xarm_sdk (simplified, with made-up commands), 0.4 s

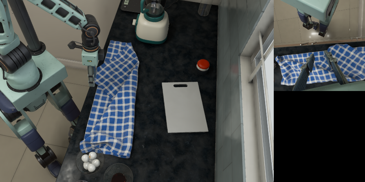R 226 212 103, 2 -12 -99, -67 74 -10, 42. Camera 818 -171 1029, -36 42 -83, 73 68 3
arm.set_servo_cartesian([226.5, 212.4, 102.6, -174.1, -3.6, -138.2])
arm.set_gripper_position(261)

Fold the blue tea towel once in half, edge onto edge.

arm.set_servo_cartesian([170.3, 271.1, 78.6, -179.1, -0.6, -141.8])
